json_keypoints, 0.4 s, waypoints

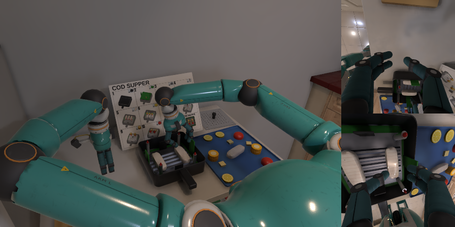R 533 -20 99, -3 -31 -95, -6 -95 31, 38, tips 0 -28 145, 12 27 146, -12 27 146. L 467 305 163, 0 -1 -100, 100 -8 0, 24, tips 0 20 145, 12 -20 147, -12 -20 146. Base. Camera -142 393 712, 75 -40 -52, -47 -88 0
{"right": {"points": [536.5, 17.1, 213.4, 535.3, 7.1, 90.3, 531.6, -47.9, 108.5], "thumb": [0.0, -28.2, 144.8], "index": [11.5, 26.7, 146.2], "middle": [-11.5, 27.2, 146.4]}, "left": {"points": [467.0, 306.1, 283.5, 488.3, 303.7, 163.4, 444.9, 307.2, 163.5], "thumb": [0.0, 20.5, 145.2], "index": [11.5, -20.3, 146.8], "middle": [-11.5, -20.0, 146.4]}, "base": [0.0, 0.0, 0.000]}

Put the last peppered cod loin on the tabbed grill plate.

{"right": {"points": [529.0, -4.8, 240.6, 528.8, 9.5, 110.6, 523.1, -89.8, 141.4], "thumb": [0.0, -53.9, 144.9], "index": [11.5, 53.4, 146.3], "middle": [-11.5, 52.8, 146.4]}, "left": {"points": [466.8, 306.1, 283.9, 488.2, 303.7, 163.9, 444.7, 307.1, 164.0], "thumb": [0.0, 20.7, 145.3], "index": [11.5, -20.0, 147.0], "middle": [-11.5, -19.4, 146.4]}, "base": [0.1, -0.1, 0.000]}
